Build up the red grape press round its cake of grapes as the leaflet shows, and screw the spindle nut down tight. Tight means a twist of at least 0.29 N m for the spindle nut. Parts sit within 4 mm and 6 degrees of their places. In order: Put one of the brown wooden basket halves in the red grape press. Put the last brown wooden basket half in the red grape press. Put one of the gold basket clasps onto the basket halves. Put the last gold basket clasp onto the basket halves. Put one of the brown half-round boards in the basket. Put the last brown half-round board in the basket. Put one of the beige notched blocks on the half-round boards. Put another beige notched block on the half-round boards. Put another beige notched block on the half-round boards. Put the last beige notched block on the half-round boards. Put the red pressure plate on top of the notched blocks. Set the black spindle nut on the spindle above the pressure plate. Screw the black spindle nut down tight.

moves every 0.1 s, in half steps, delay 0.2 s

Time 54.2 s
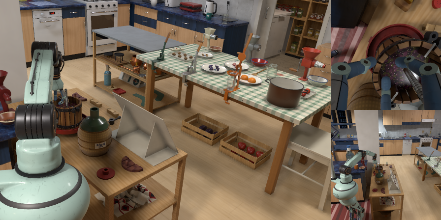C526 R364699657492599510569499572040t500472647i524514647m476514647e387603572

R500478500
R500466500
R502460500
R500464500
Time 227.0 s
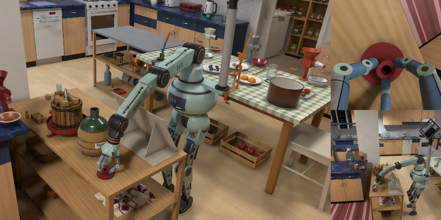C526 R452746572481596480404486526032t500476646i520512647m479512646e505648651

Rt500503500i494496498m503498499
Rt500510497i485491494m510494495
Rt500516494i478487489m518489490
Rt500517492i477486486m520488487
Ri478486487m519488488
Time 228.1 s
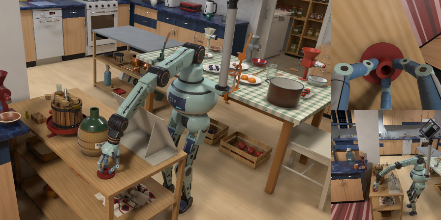C526 R452745572481596481404486526026t500477646i517511647m483510646e505646651

R495388503
R490386508
R476390520
R461394531
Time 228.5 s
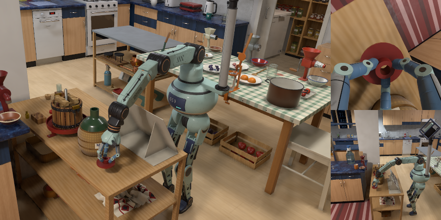C526 R451726572480596480404486526026t500477646i517510646m482509646e504627651

R447406541
R435418548500500500500
R428432555
R421438562
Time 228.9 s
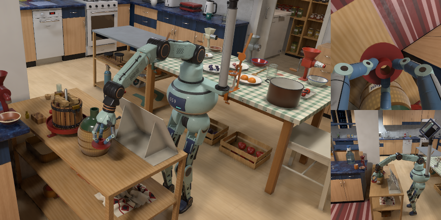C526 R443704578480596480404486526026t500477646i517510646m482509646e501610656

R420444564500500502500i481485488
R422444564
R425448569
R426454573
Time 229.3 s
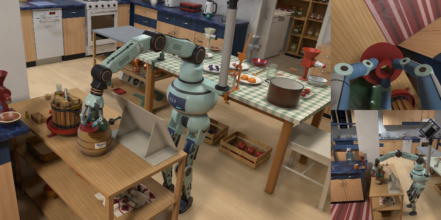C526 R426690591480596479404486526026t500477646i517510646m482509646e494603665

R427456579
R430460584
R435466591
R441474594
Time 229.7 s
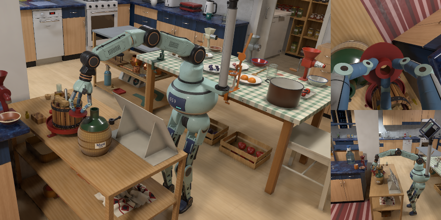C526 R409680607480596479404485526026t500477646i517510646m483510646e487600674

R444480597
R448482600
R451488602502500498500
R455494605
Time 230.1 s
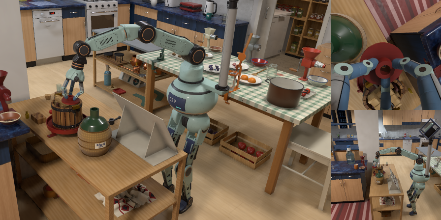C526 R395674627480596479404485525026t500476646i517510646m483510646e481598685

R459498606
R461496606502502498500
R465496595
R472500578
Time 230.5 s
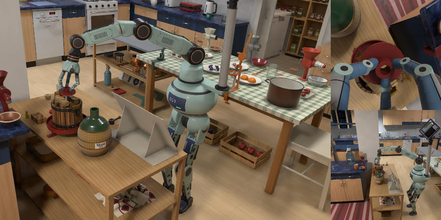C526 R384673650480596480404486525026t500477646i517510646m483510646e476597696

R481506553t500518492i482485489m518488489
R490510529
R496508509
hold
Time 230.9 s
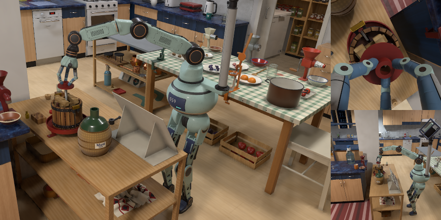C526 R378674668481596480404486526026t500477646i517510646m483509646e472599704

hold
hold
R500500500500500498500
R500504500499500496500
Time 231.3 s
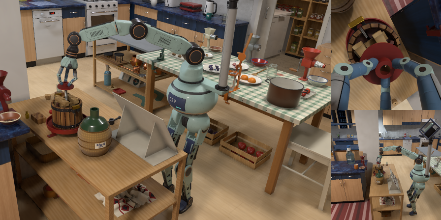C526 R377675669481596481404486526027t500476646i518510646m482509646e471599705

R500508500499498496500
R500508500499498496500
R502510500499500496500
R500508500
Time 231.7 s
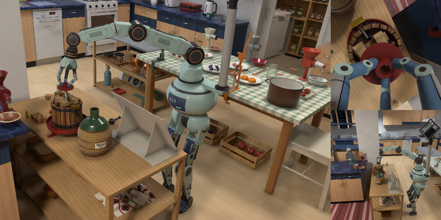C526 R377677669484597480404489525027t500476646i518510646m482509646e470602705

R500508500
R502510500
R502510500
R500508500
